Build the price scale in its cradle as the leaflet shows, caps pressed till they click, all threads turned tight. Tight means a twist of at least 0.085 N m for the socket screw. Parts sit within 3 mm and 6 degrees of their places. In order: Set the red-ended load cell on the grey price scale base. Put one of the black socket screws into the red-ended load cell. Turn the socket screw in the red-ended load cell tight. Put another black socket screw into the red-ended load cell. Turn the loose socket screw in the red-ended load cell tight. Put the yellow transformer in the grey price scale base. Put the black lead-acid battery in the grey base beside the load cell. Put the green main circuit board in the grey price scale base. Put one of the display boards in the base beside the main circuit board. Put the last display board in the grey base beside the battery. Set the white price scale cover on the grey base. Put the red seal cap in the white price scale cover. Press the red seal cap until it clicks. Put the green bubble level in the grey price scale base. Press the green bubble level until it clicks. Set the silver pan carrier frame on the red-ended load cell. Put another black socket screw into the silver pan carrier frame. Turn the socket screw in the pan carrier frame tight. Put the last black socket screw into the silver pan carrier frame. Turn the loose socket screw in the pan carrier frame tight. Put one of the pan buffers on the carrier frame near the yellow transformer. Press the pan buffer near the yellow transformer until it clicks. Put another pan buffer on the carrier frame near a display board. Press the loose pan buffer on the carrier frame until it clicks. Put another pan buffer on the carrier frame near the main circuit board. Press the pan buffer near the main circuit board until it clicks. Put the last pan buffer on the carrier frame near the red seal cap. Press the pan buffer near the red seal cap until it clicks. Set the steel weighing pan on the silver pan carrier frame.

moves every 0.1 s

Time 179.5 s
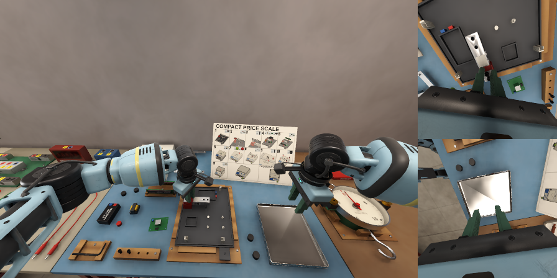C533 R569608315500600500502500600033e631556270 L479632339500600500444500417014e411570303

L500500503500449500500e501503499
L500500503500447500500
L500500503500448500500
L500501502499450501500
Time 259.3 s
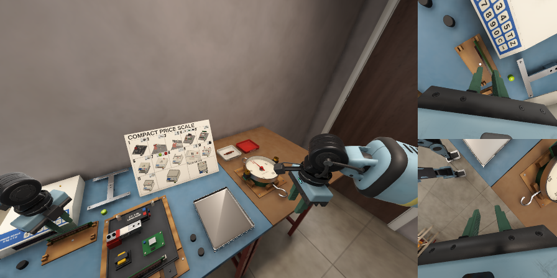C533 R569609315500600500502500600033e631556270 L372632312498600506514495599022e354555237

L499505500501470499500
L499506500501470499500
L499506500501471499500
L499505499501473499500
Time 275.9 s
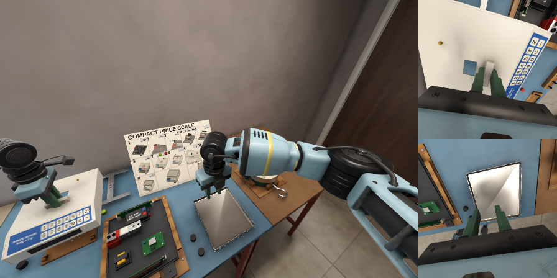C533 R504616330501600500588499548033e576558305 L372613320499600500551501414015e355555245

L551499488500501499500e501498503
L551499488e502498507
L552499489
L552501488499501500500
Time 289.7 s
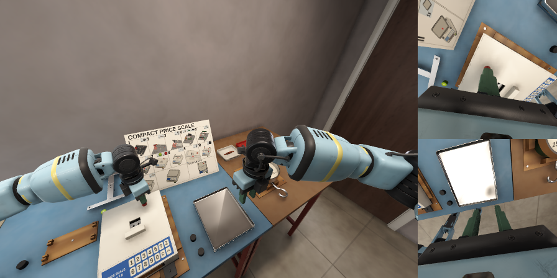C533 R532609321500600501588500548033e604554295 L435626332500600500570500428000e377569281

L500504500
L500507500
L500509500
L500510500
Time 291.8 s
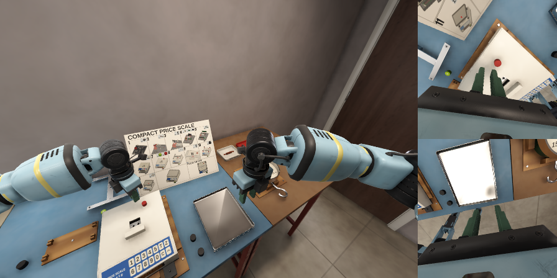C533 R532608321500600501588500548033e604554295 L425622332500600500583500444022e372566277

L451511501499470500500
L450511501500469500500
L451511502500470500500
L451511502500471501500e489495482
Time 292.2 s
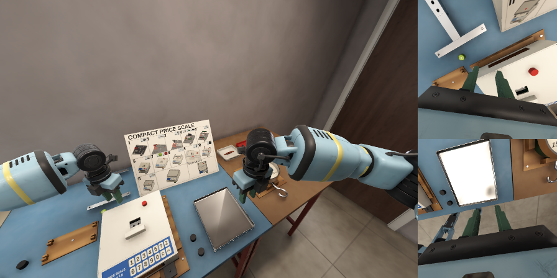C533 R532608321500600501588500548033e604554295 L404626333501600500599499486038e365565267

L454513502500472501500e491495485
L459516502500475500500
L473526500500483500500
L485532500500491501500
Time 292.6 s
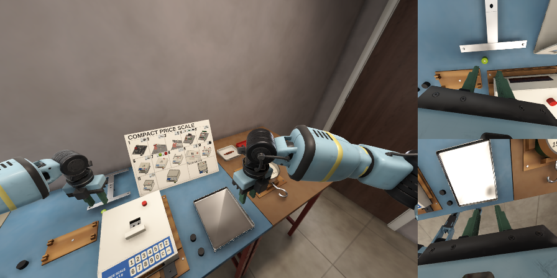C533 R532609321500600501588500548033e604554295 L387634333501600500598499522038e362565262

L495529500500497501500
L499521500500499500500
L501511500
hold
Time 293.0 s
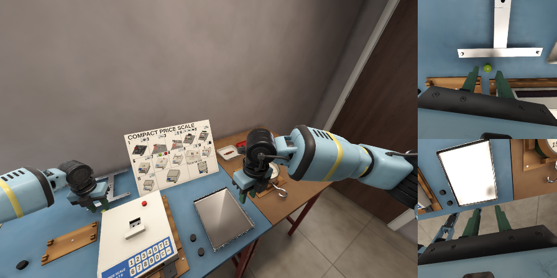C533 R532609321500600501588500548033e604554295 L386643333500600499597500525038e363568262

L500501500
hold
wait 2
L500506500
L500512500
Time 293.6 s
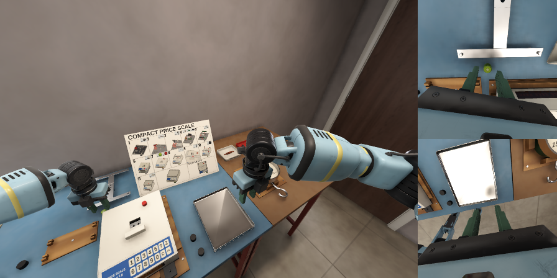C533 R532609321500600501588500548033e604554295 L386644333500600500597500525038e363569263

L500516500
L500514501
L500509501
hold
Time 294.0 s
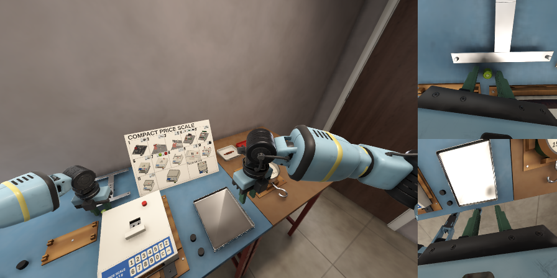C533 R532609321500600501588500548033e604554295 L386650334500600500597500525038e365571264

hold
L500500499500500500462
hold
L500500500
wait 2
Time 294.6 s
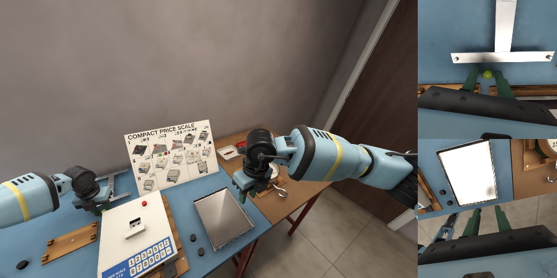C533 R532609321500600501588500548033e604554295 L386650334500600500597500525038e364571264

hold
hold
hold
hold
hold
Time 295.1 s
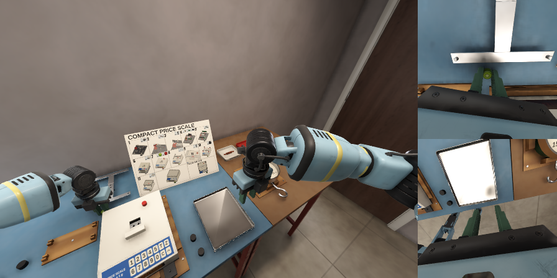C533 R532609321500600501588500548033e604554295 L386650334500600500597500525018e364571264

L500492500
L500482500
L500468500
L500458500
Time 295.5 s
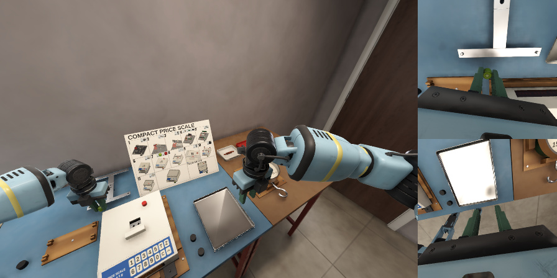C533 R532609321500600500588500548033e604554295 L386642333500600500597500525018e363568262

L501453500
L505457497e495484496
L516469491500499500500
L527482484500497500500
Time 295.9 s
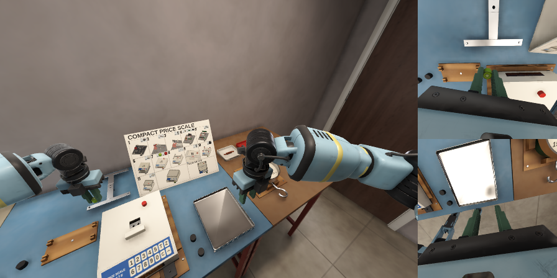C533 R532609321500600500588500548033e604554295 L391624331500600500597500526018e361562260

L537492478499496500500
L543498474499496500500
L547500473500496500500
L547500472500496499500
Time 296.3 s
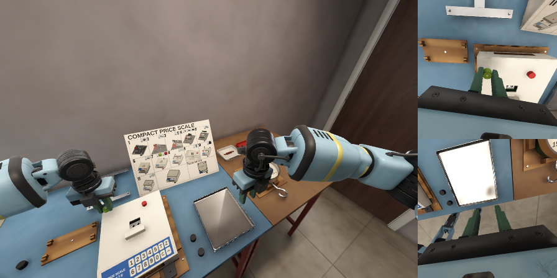C533 R532608321500600500588500548033e604554295 L409622320500600500595500532018e361562260

L546499472500496499500
L546500472499496500500e508504514
L547500472499496500500
L547499473500495499500
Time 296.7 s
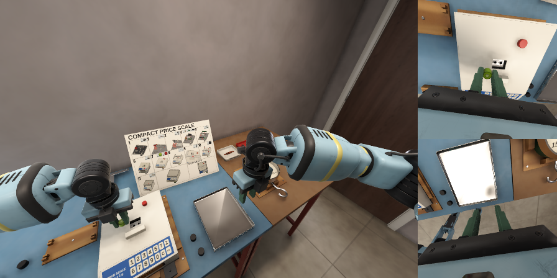C533 R532609321500600501588500548033e604554295 L430622308500600500593500538018e364565266

L546500473500495499500
L546499472499496500500
L547499472499496500500
L547499473500496500500e531514533
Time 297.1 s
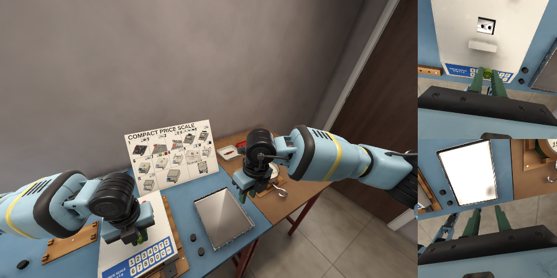C533 R532609321500600500588500548033e604554295 L450622296500600500590500544018e373571277

L545500473500496500500e535513533
L542502475500496500500
L534511480500496499500
L522521486
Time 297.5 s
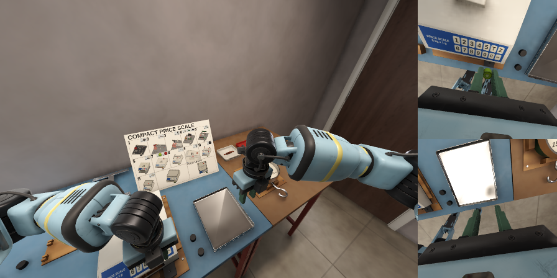C533 R532609321500600500588500548033e603554295 L466625286500600500588500548018e388578289

L511533493
L504540498
L500535500
L500523500
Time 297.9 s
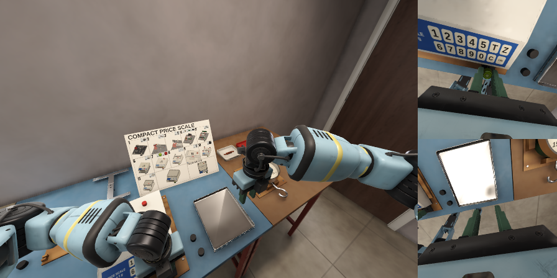C533 R532609321500600500588500548033e604554295 L468640285500600500587500549018e391586287

L500511500
L500503500
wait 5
L501500501
L502501502
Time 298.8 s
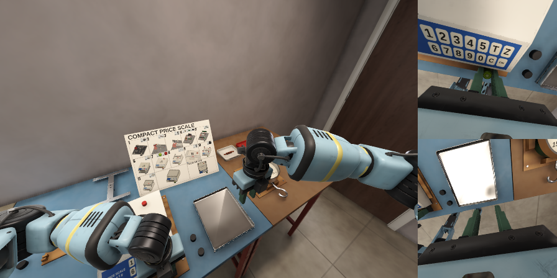C533 R532609321500600501588500548033e604554295 L468642286500600500587500548018e391588286

L501505502
L500508501
L500509500e500501500
L500508500
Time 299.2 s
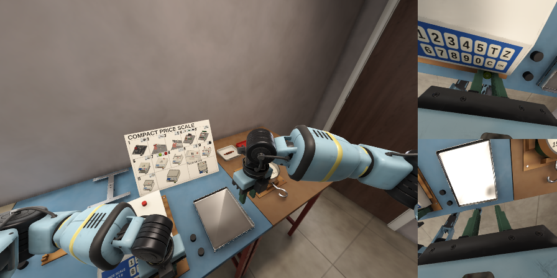C533 R532609321500600500588500548033e604554295 L469645286500600500588500548018e391588286

L500505500
hold
hold
L500501500500500500510
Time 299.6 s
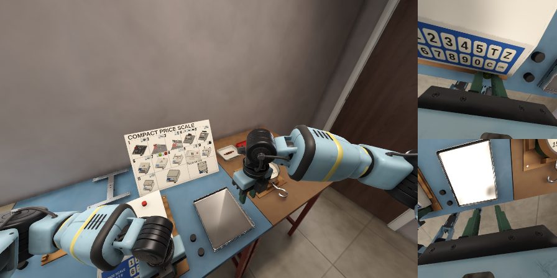C533 R532609321500600501588500548033e604554295 L469646286500600500588500548018e391589286

hold
L500501500
hold
L500499500
L500495500
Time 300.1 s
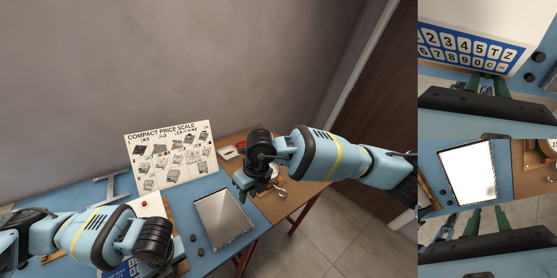C533 R532608321500600501588500548033e604554295 L469646286500600500588500548028e391589286

L500491500
L500490500
L500490500
L500494500
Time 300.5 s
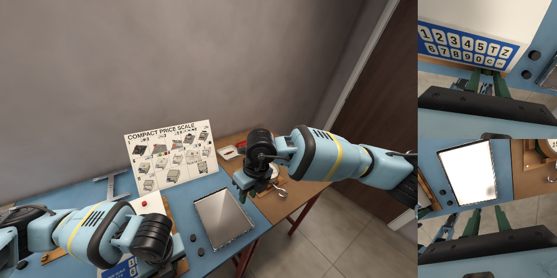C533 R532608321500600501588500548033e604554295 L469642286500600500588500548028e391587286

hold
hold
L500500500500500500472
hold
